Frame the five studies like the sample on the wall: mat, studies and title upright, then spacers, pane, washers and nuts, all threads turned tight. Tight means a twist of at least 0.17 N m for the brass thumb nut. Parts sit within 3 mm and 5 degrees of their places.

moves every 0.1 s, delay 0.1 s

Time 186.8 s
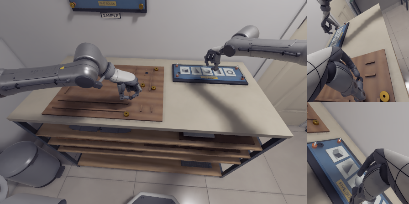C548 R577608414500600500464500593016t516528622i518574624m507547580r489544571e618537308 L473606353500600500408500460004t517464622i519436624m507452570r489455561e370558308

R448499505500488501500 L493497508500481500500
R448500505500488500500 L493497508501481500500
R448500504500487500500e467506519 L494497508501482500500
R450501504501488500500 L494497508500482500500
R454503504501489500500 L494497508500481501500
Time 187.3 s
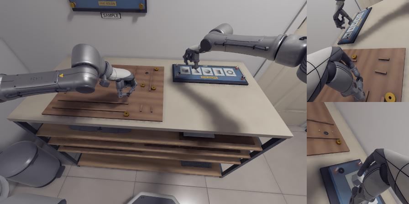C548 R549608417500600500443500582016t516528622i518574624m507547580r489544571e604540318 L469605358500600499428500431004t517464622i519436624m507452570r489455561e369561306

R468508502500493501500 L494497508500481501500
R483509501500496501500 L495497508501481500500
R495506499 L495497508501481500500
L494497508500481501500
R501499498 L494496508500482501500e509502509
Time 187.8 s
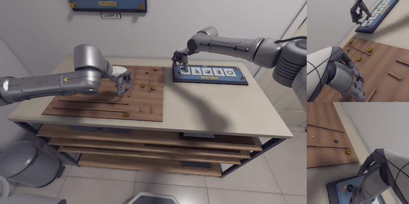C548 R537612418499600500436500577017t516528622i518574624m507547580r489544571e594544322 L466604363501600499456500410004t517464622i519436624m507452570r489455561e371564307

L495497507500483501500e508501509
L496498506501487501500
L498498503501492500500
L499498501500496500500
L500499499
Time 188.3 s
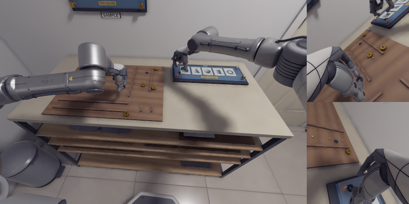C548 R537612418499600500436500577017t516528622i518574624m507547580r489544571e594544322 L463603366501600500479500402004t517464622i519436624m507452570r489455561e374564311

hold
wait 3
R502499498 L501499499
hold
hold
hold
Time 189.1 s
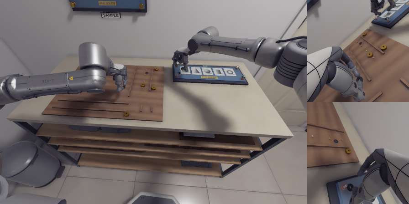C548 R537612418499600500436500577017t516528622i518574624m507547580r489544571e594544322 L464603366500600499479499402004t517464622i519436624m507452570r489455561e374565311

R502505498
R503512497500500499500
R502517497e496508501 L501499499
R501517498t500502500i500498500
R501512498t501505500i501494500
